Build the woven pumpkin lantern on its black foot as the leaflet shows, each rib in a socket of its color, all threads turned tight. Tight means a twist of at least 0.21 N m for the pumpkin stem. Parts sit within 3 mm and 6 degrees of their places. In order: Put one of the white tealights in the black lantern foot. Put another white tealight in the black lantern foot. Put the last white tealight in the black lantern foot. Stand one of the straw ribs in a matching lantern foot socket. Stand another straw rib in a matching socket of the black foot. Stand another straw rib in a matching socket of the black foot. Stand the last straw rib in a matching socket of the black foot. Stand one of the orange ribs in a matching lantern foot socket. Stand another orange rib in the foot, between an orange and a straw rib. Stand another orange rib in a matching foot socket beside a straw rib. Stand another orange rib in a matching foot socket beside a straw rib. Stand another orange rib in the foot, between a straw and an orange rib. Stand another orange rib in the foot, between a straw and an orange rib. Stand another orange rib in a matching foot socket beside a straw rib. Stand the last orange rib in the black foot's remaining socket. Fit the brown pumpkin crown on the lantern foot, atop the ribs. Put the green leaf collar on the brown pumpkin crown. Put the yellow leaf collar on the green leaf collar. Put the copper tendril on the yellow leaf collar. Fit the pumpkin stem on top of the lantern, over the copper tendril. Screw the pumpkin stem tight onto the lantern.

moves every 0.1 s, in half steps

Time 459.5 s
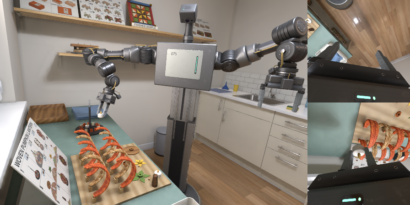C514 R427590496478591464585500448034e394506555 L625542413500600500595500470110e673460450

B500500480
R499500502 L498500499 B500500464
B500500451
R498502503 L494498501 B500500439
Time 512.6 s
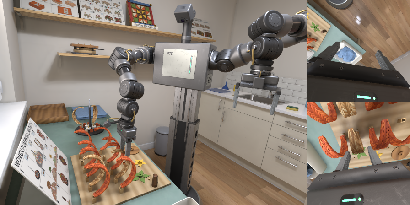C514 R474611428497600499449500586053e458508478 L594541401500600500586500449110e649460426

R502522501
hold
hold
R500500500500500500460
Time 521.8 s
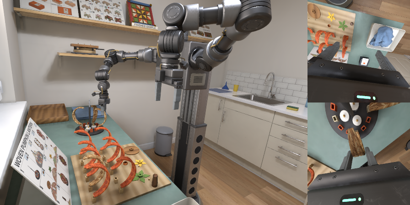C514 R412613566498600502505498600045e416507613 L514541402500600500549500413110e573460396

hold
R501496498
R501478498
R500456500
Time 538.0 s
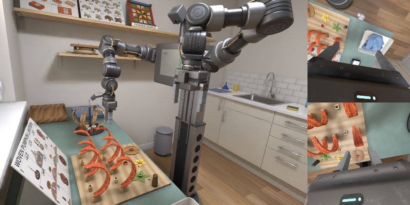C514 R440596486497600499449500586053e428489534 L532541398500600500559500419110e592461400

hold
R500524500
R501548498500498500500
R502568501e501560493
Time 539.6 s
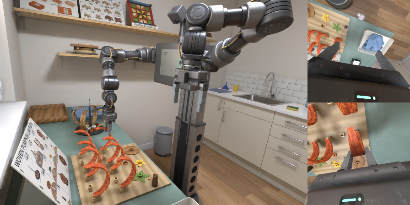C514 R440614486497600499448500586036e429504532 L532541398500600500559500419110e592460400

hold
R500500500
hold
hold
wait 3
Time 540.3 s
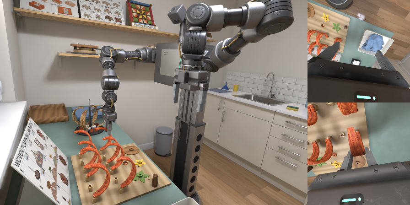C514 R440614486497600499448500586036e429505532 L532541398500600500559500419110e592460400

R500480500
R500460500
R500440500
R502432501
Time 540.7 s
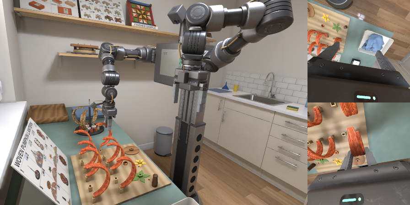C514 R440607486497600499448500586036e428499533 L532541398500600500559500419110e592460400

R500408500
R500386500e495408519
R500372500500500500500
R500368503
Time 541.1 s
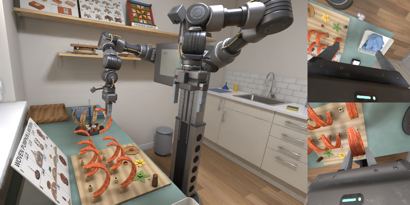C514 R440582486497600498448500586036e427483537 L532541398500600500559500419110e592460400

R500364503
R497368508501498498500
R482378526501488498500e506410551
R466394552501478498500
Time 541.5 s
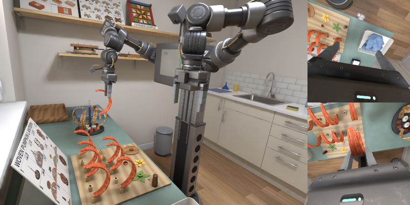C514 R438556489497600498444500583036e428464544 L533541398500600500559500419110e592460400

R447428583503468500500
R435462606503458500500
R428488614503454500500
R424498616503452500500e474488611
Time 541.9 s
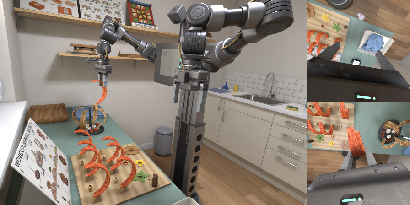C514 R425549510498600499422499563036e422456565 L532541398500600500559500419110e592460400

R426502614503454500500e481490612
R428500614502454501500e484500612
R430498615502452501500e481520618
R430498615503452500500
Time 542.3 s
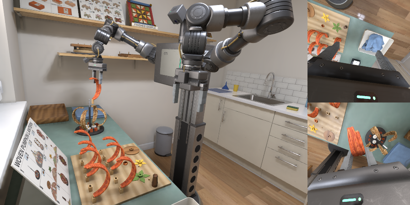C514 R410548533498600499406499534036e418456588 L533541398500600500559500419110e592460400

R426502617503452500500
R427502616503454500500
R428500614502454501500
R428498614503452500500e515508578
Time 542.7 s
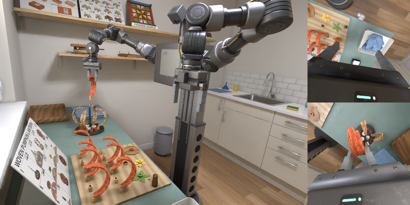C514 R395549556499600499400499502036e418460609 L532541398500600500559500419110e592460400

R428498614503452500500e514514570
R428500614502452501500e509524563
R428510614502452501500
R430522608503456500500
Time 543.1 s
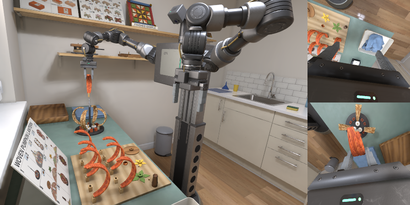C514 R382549577500600499404499472036e420464622 L532541398500600500559500419110e592460400

R442548587503464500500
R460570560502474501500e489554517
R478574534502484501500e488560516
R490558513e490550510
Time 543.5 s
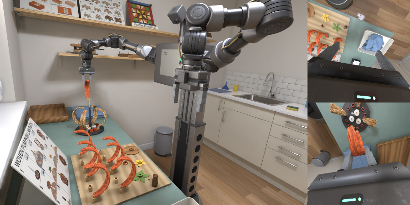C514 R372563591500600500411500454036e419474626 L532541398500600500559500419110e592460400

R496530502
R500512500
hold
hold
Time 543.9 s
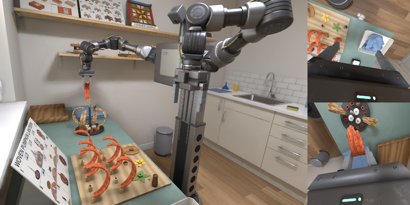C514 R372566591500600500412500453036e418477627 L532541398500600500559500419110e592460400

hold
R500520500498498499500
R499544502
R500572503e490546500
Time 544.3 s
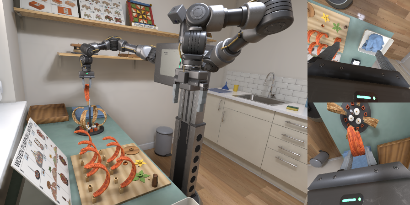C514 R372571591501600500412500453036e417479626 L532541398500600500559500419110e592460400

R500588500e488560499
R502600501e488568493
R500600500
R500592500
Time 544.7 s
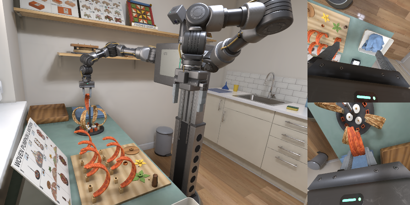C514 R372592591501600500412501453036e415492625 L532541398500600500559500419110e592461400

R500576500
R500556500
R503542500
R501526498
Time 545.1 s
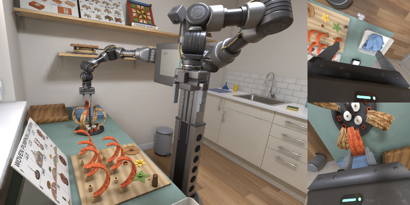C514 R372603591500600500412500453036e414498622 L532541398500600500559500419110e592460400

R500516500
R500506500
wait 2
R500500500
hold
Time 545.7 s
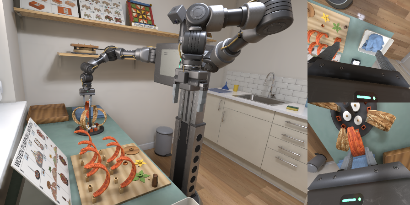C514 R372604591500600500412500453036e413500621 L532541398500600500559500419110e592460400

R500506500
R500512503
R500516503
R500516500
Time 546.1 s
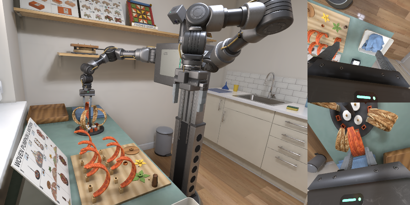C514 R372606591500600500412500453036e413501621 L532541398500600500559500419110e592460400

R500518500
R500522500
R500528500
R500528500
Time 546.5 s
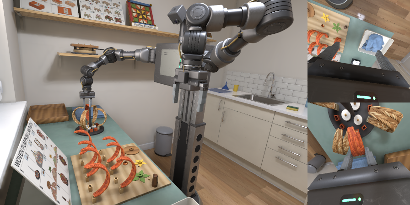C514 R372610591501600500412500453036e413504619 L532541398500600500559500419110e592460400

R502520501
hold
hold
hold
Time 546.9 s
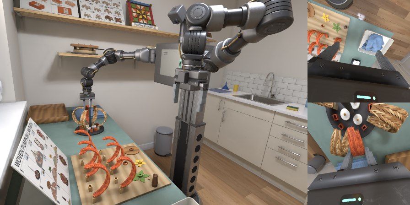C514 R372613591500600500412500453036e413505619 L533541398500600500559500419110e592460400

R501502498500500500510
R501502498500500500505
R500502500
hold
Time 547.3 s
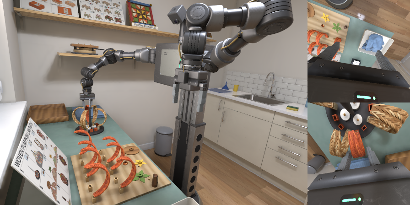C514 R372613591500600500412500453045e413505619 L532541398500600500559500419110e592460400

hold
hold
R500496500
R500478500
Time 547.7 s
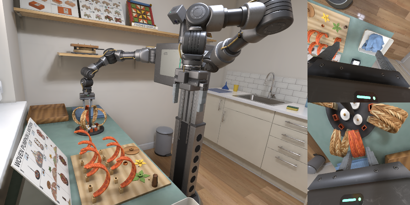C514 R372613591500600500412500453041e413505619 L532541398500600500559500419110e592460400

R500452500
R500424500
R502404501500500500512
R502384497
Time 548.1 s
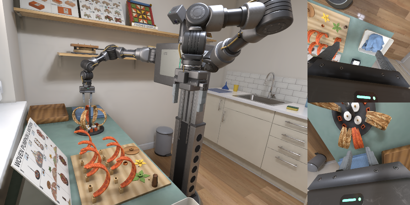C514 R372596591500600499412499453041e414497624 L532541398500600500559500419110e592460400

R504374488501504498500
R512380459501516498500e506436499
R525402426501528498500
R537448394500538500500
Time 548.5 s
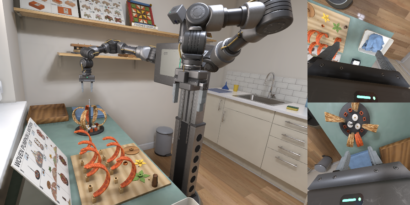C514 R375576584500600499408499462053e415485624 L532541398500600500559500419110e592460400

R543492374500544500500
R545520368500546500500
R544526369498546499500
R547528369498548499500
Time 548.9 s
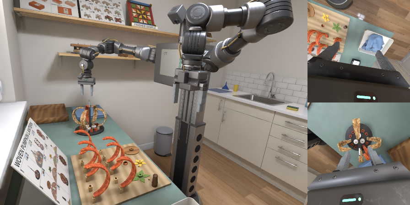C514 R385578555499600500400499497053e411486609 L532541398500600500559500419110e592460400

R547528369497548500500e483516398
R547528369499546502500
R547528369499548502500
R546528371497548500500
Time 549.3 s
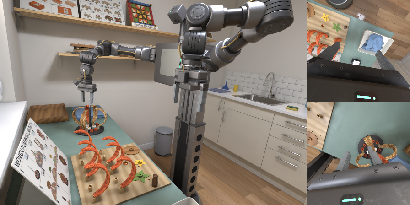C514 R395584528499600500405499531053e409491586 L532541398500600500559500419110e592460399

R544528369497546500500
R544528372497546500500
R546528371497548500500e532522372 Le499500502
R546528371499548502500e544516369
